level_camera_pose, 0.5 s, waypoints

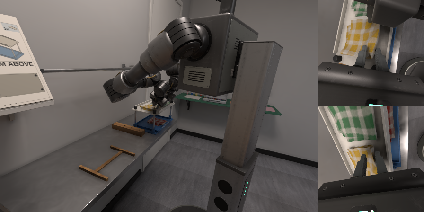R 35 302 1110, -40 86 31, 79 50 -37, 23. L -1 299 1033, -13 72 68, 78 50 -38, 23. Base. Camera 487, 2 28 96, 100 -7 0
R509576528460586531579550463023 L500575508487572568578550462023 B500500500

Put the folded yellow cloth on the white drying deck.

R510576527467593519584538460023 L501576508491581558584538461023
